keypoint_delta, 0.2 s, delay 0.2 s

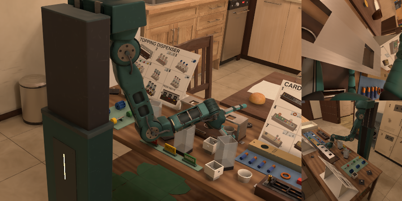R 405 835 1500, 74 57 35, 61 -37 -70, 119, tips 0 -44 152, 100 58 134, -39 23 153. Base. Camera 883, 2 43 90, 100 -6 0

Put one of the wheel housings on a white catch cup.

R491493495505497495494503507t500488500i466480519m493504500 B500500500
